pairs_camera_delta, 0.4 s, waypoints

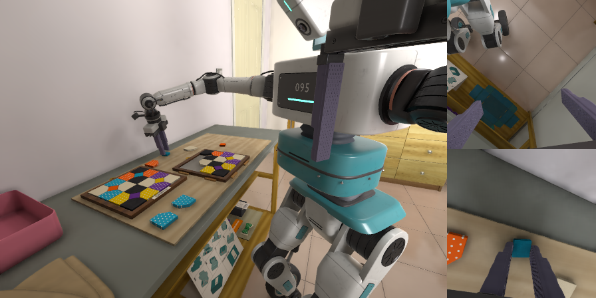R -297 6 1002, 11 81 57, 25 -58 77, 29. L 157 24 205, 3 94 35, 38 31 -87, 128. Base. Camera 1180, -4 -94 -34

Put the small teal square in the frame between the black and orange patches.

R: position x=+0 y=+16 z=+5 rotation rx=+0.0 ry=-0.2 rz=-0.1 | L: position x=+0 y=+0 z=+0 | base forward=+0 left=+0 turn_left=+0.0
